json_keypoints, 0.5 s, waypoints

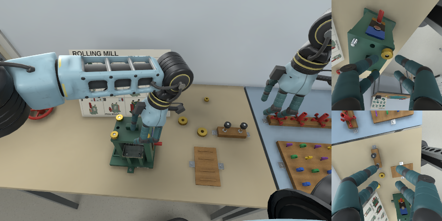R 331 -401 1129, 1 0 -100, -86 50 0, 36, tips 19 -26 131, 19 26 131, -19 26 131, -19 -26 131. L 385 -22 1064, -2 43 -90, -100 -4 0, 30, tips 19 23 131, 19 -23 131, -19 -23 131, -19 23 131. Base. Camera 126 -24 1486, 60 -17 -78, -28 -96 0
{"right": {"points": [330.5, -401.2, 1249.0, 355.4, -414.7, 1129.1, 307.4, -386.9, 1128.9], "thumb": [18.5, -26.1, 131.3], "index": [18.6, 25.7, 131.2], "middle": [-18.6, 25.9, 131.2], "ring": [-18.6, -26.0, 131.2]}, "left": {"points": [387.4, -73.5, 1172.0, 360.0, -22.8, 1063.7, 410.4, -20.7, 1063.7], "thumb": [18.7, 23.3, 130.7], "index": [18.6, -23.4, 131.2], "middle": [-18.6, -22.9, 130.8], "ring": [-18.6, 23.5, 130.7]}, "base": [0.0, 0.0, 0.000]}

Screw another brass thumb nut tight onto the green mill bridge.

{"right": {"points": [330.5, -401.4, 1249.0, 355.3, -414.7, 1129.1, 307.3, -386.8, 1128.9], "index": [18.6, 25.8, 131.2], "middle": [-18.6, 25.7, 131.2], "ring": [-18.6, -26.2, 131.1]}, "left": {"points": [422.5, -43.2, 1171.6, 366.6, -58.2, 1063.4, 376.1, -8.5, 1063.5], "thumb": [19.0, 23.4, 130.5], "middle": [-18.6, -23.2, 130.8], "ring": [-18.6, 23.6, 130.7]}}
